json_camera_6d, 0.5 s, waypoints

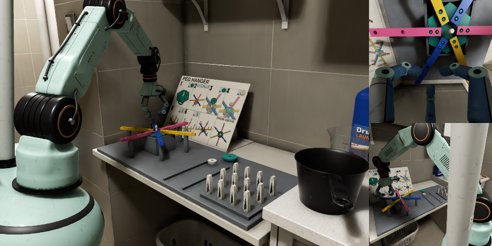R -137 -31 1341, 4 96 28, -98 8 -16, 40, tips 0 -28 133, 24 14 132, -24 14 132. Base. Camera 479, -2 -96 -28
{"arm": {"position": [-0.137, -0.031, 1.341], "rotation": [0.174, 0.268, -0.948, -0.984, 0.083, -0.157], "gripper": 0.040, "thumb": [0.000, -0.028, 0.133], "index": [0.024, 0.014, 0.132], "middle": [-0.024, 0.014, 0.132]}, "base": [0.000, 0.000, 0.000]}

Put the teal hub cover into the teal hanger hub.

{"arm": {"position": [-0.137, -0.031, 1.341], "rotation": [0.173, 0.268, -0.948, -0.984, 0.083, -0.157], "gripper": 0.142, "thumb": [0.000, -0.080, 0.148], "index": [0.071, 0.041, 0.147], "middle": [-0.071, 0.041, 0.147]}, "base": [-0.001, 0.000, 0.000]}
